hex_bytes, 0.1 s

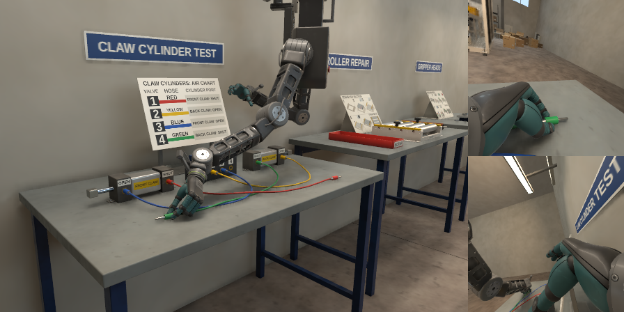R 43 89 1755, 11 41 -90, -71 -60 -36, 96, tips 15 -12 123, 21 106 124, 4 106 125, -13 107 122. L -182 399 1014, -62 68 -38, -52 0 85, 5, tips 16 -33 125, 15 -60 126, 6 -44 74, -10 -40 66. Base. Camera 413, 0 21 98, 100 -1 0

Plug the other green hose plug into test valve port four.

800800800800800800000800800800800800800800800800800800800800800800800800800FFF80C7777CF8198857C88018017E68008007E5800800800
